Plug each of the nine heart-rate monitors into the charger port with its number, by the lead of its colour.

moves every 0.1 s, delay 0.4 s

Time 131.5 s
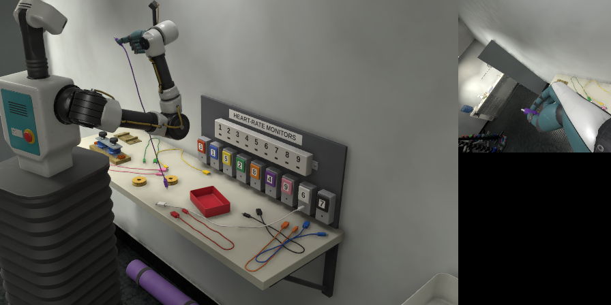C524 R404593704403521510515526595000t516538624i516558625m507545563r490543556l478541551e451657661

R498501500499500500500
hold
hold
hold
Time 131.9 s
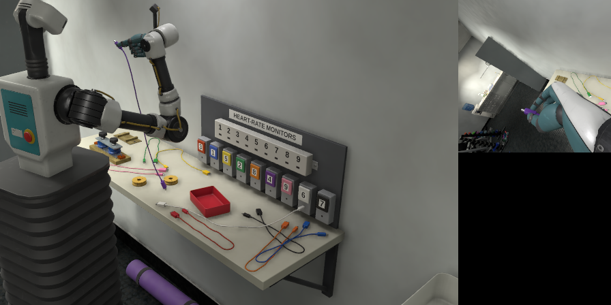C524 R404596704402520508514530594000t516538624i516558625m507545563r490543556l478541551e451659660

hold
R497498500
R493498499500498500500
R488498497500495501500
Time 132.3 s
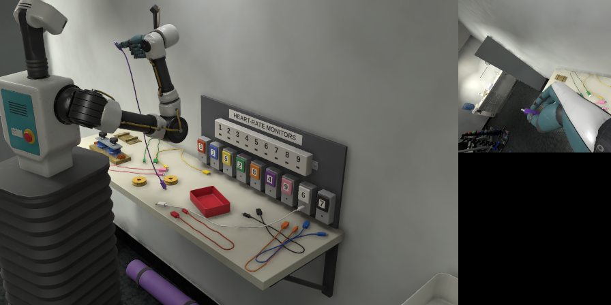C524 R404597704402520507513531594000t516538624i516558625m507545563r490543556l478541551e450660660

R484498496500493502500
R484498497501493502500
R484497497501494502500
R485497497500494502500
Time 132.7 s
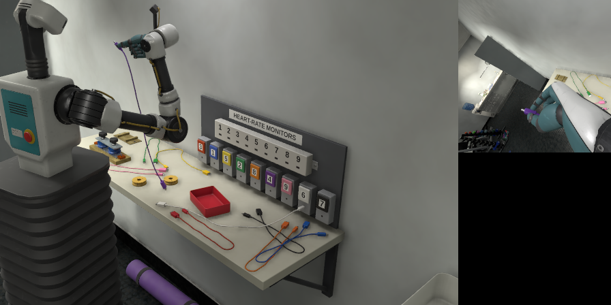C524 R403597704402520507513531594000t516538624i516558625m507545563r490543556l478541551e450659661

R485498496500494502500
R485498496500494502500
R485498496500494502500
R486497497500494502500
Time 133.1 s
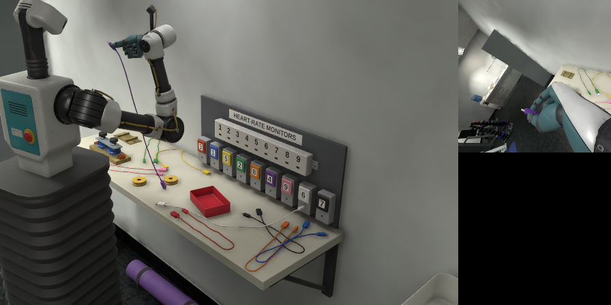C524 R398596702402517498503530595000t516538624i516558625m507545563r490543556l478541551e446661664

R487498497500495502500
R488498497501495502500
R491498497
hold
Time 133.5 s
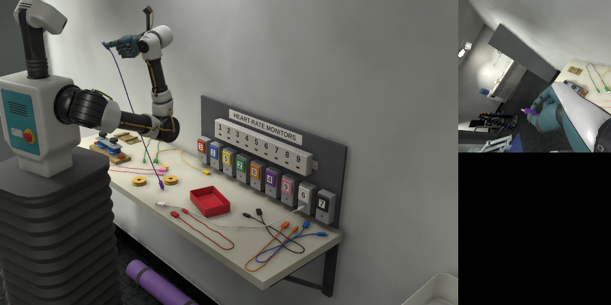C524 R393596701402514490494531595000t516538624i516558625m507545563r490543556l478541551e442662667

hold
hold
R498499500
R497499500
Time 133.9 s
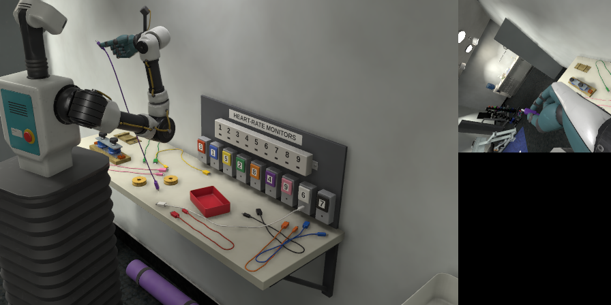C524 R389595699402512483487530595000t516538624i516558625m507545563r490543556l478541551e438663669

R494498500t504529486
R491497500
R489496499
R489496499
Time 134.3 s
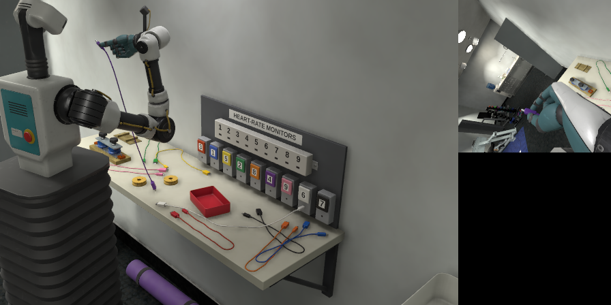C524 R389595699402512483488529595000t516538624i516558625m507545563r490543556l478541551e438663669

R491496499
R492497499
hold
hold
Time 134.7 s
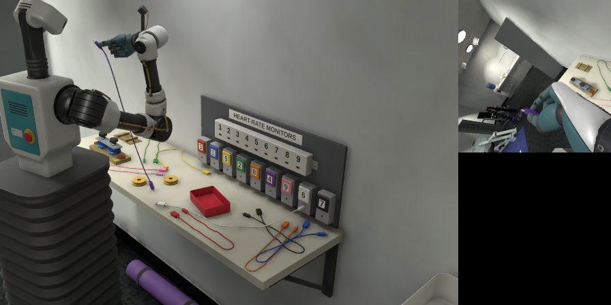C524 R386595699402512483487529595000t515538624i516558625m507545563r490543556l478541551e435663671

hold
hold
hold
R498499500
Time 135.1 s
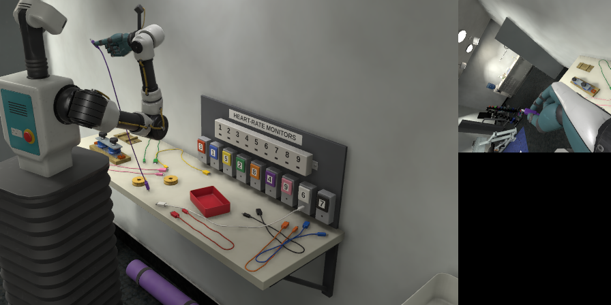C524 R384594699402512483487529595000t515538624i516558625m507545563r490543556l478541551e431662674

hold
hold
R498499500
R502500501499501499500
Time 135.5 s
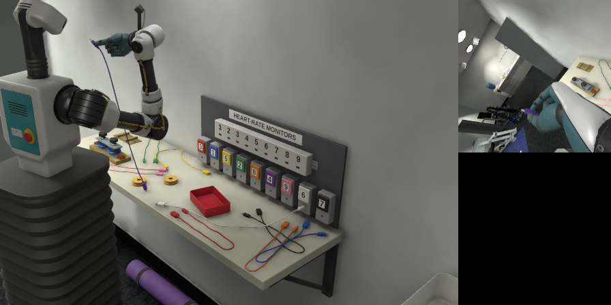C524 R384594699402512483488529595000t515538624i516558625m507545563r490543556l478541551e432662674

R514502503499505497500
R528504505498510496500
R541506505497514495500
R548509504495516494500
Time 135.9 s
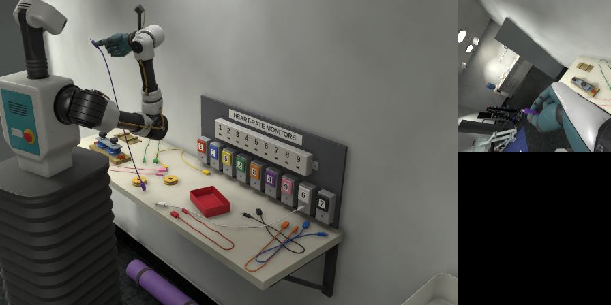C524 R384594699402512483488529595000t515538624i516558625m507545563r490543556l478541551e431662674

R550514504494517494500
R550520503492517494500
R548527502490515495500
R545532500489514496500
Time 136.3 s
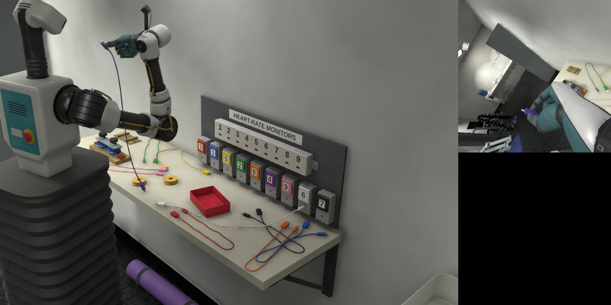C524 R395596702401516495500533595000t515538624i516558625m507545563r490543556l478541551e444661666

R543535499488513497500
R542538498487513498500
R540539498487512498500
R539541498488513498500
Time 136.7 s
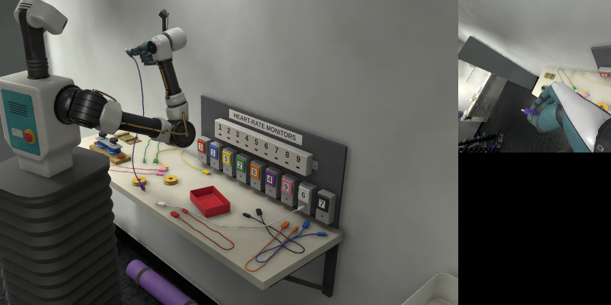C524 R416605703404524515524542588000t515538624i516558625m507545563r490543556l478541551e459660648

R539541498488514498500
R538540497489514498500
R539539496489514497500
R540539494489515496500
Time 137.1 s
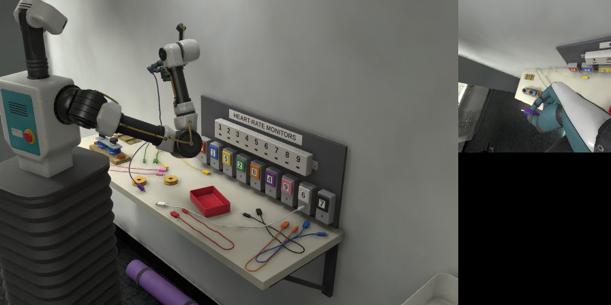C524 R434620703408530527540555574000t515538624i516558625m507545563r490543556l478541551e465663631

R539538493490515495500
R539538491490515493500
R539537489490515492500
R539537488490516491500
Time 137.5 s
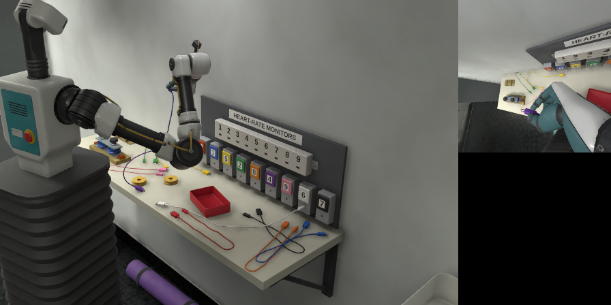C524 R450637702415537538553564555000t515538624i516558625m507545563r490543556l478541551e466666618

R538537486490516491500
R536537484490516490500
R535536482490515490500
R533535480490515490500
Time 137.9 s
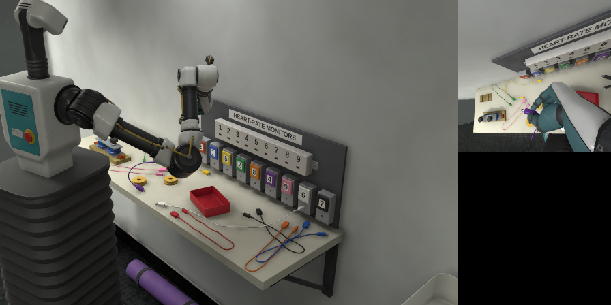C524 R467654699428550548568565534000t515538624i516558625m507545563r490543556l478541551e466668609

R531534479489516490500
R529533478489516490500
R526532478490516490500
R525532478491516491500
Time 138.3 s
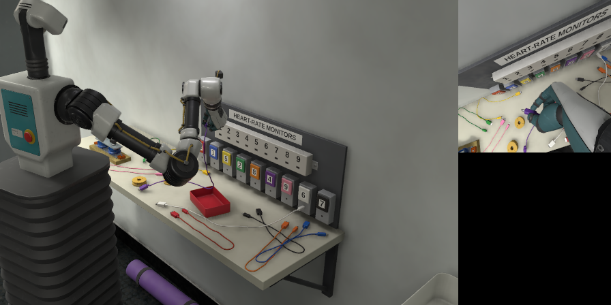C524 R483670693446565554580559509000t515538624i516558625m507545563r490543556l478541551e463671603

R524532478492517491500
R524531478492518491500
R524532479493518491500
R523532481494518491500
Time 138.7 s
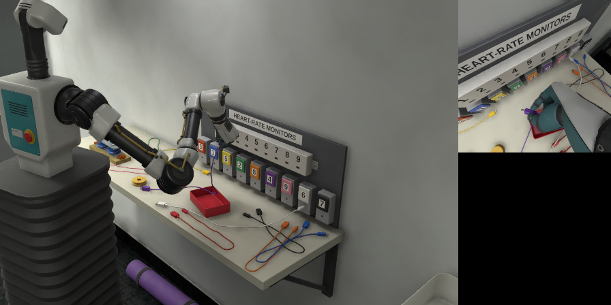C524 R497684684467578553587547483000t515538624i516558625m507545563r490543556l478541551e459677600

R524534484495518491500
R524535487497518490500
R525537491498517488500
R526538494498516487500
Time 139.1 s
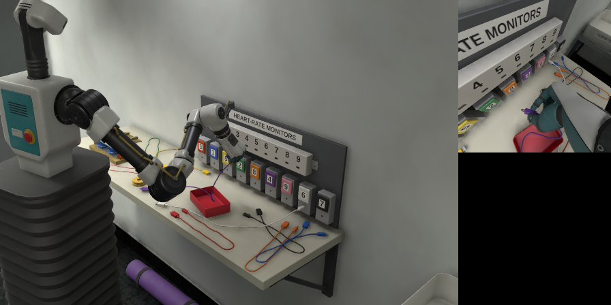C524 R508697674489586549584534458000t515538624i516558625m507545563r490543556l478541551e452684600

R526538498498514485500
R524536501497510485500
R518530504497506487500
R512522504497503490500
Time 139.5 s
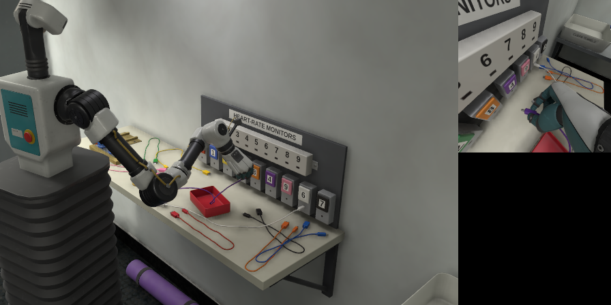C524 R519712668513589544575521438000t515538624i516558625m507545563r490543556l478541551e444691604

R505510503499501494500
hold
hold
hold
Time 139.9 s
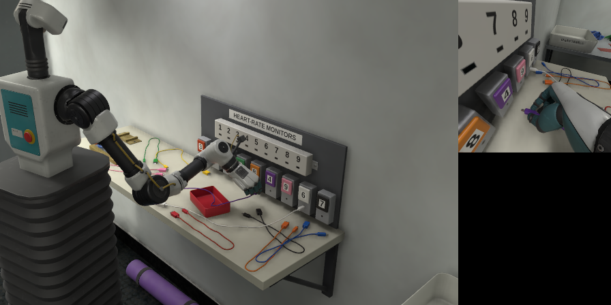C524 R530727667535586537568504427000t515538624i516558625m507545563r490543556l478541551e437696613

hold
R499498501
R500498501
hold
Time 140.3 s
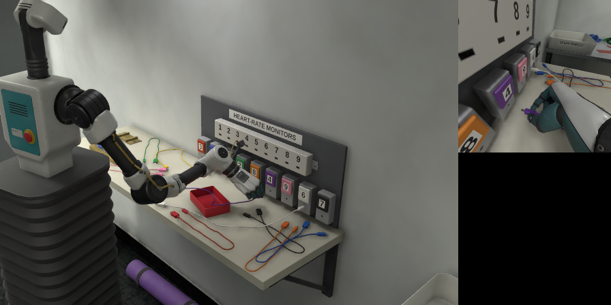C524 R532730668539585536567500426000t515538624i516558625m507545563r490543556l478541551e436696615

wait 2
R501498503501503499500
R504498507501505499500
R506498509501507499500
R506498509501507499500
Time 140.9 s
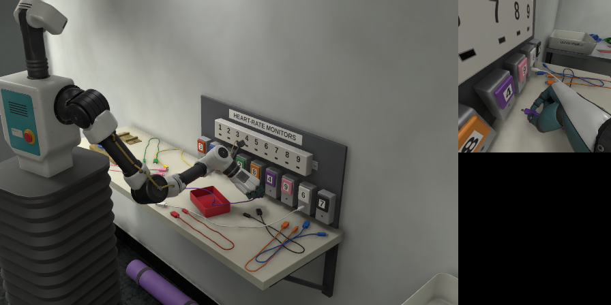C524 R532730668539585536567500426000t515538624i516558625m507545563r490543556l478541551e436696615

R505499508501506498500
R504499507502505498500
R502498504501504499500
hold
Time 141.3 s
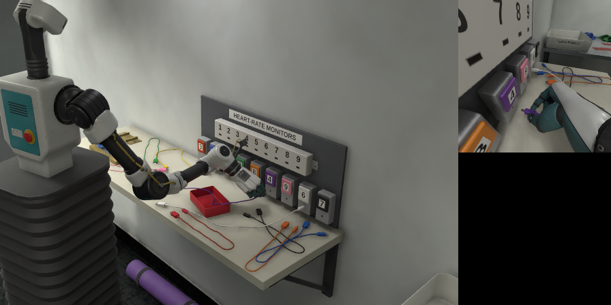C524 R534730670543584534562500421000t515538624i516558625m507545563r490543556l478541551e437695620

hold
hold
hold
R500498501
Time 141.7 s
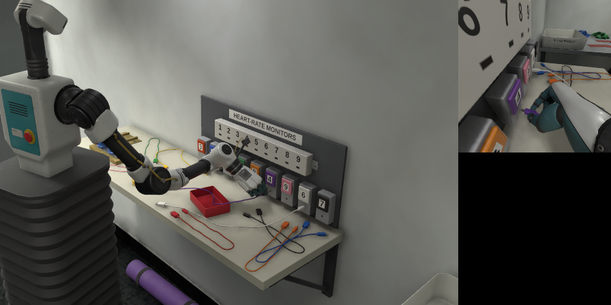C524 R536730673546583532557500418000t515538624i516558625m507545563r490543556l478541551e438694626

R502498503
R503498504
R502498504
R502498504500501500500
R502498504500502500500
hold
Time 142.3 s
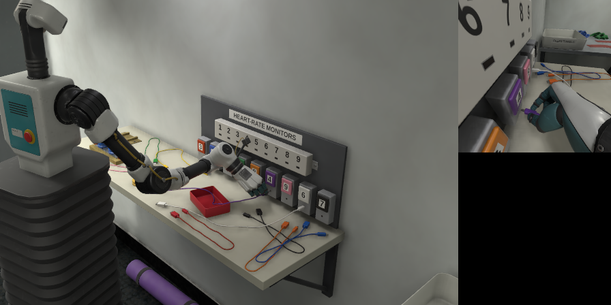C524 R537730673546583532557500418000t515538624i516558625m507545563r490543556l478541551e438693627

R500498502
hold
hold
R501499502501502499500
